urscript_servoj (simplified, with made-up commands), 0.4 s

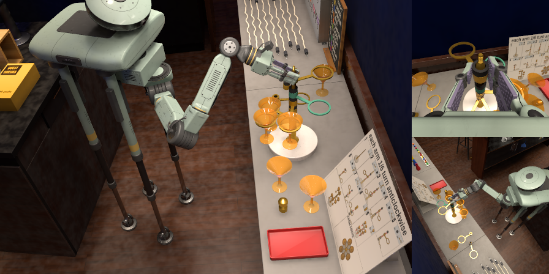R joints 52 93 -42 108 -116 88 37, 811 -15 1213, 89 14 -44, 16 -99 0, 29. Torso joints 595. Base. Camera 1134 -1266 2209, -35 62 -70, 92 38 -12
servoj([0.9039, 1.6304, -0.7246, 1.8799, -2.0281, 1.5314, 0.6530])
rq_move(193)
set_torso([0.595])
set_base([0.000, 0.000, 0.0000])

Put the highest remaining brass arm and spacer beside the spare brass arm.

servoj([0.8649, 1.7537, -0.6725, 1.7311, -1.9701, 1.5547, 0.6088])
rq_move(255)
set_base([0.000, 0.000, -0.0004])
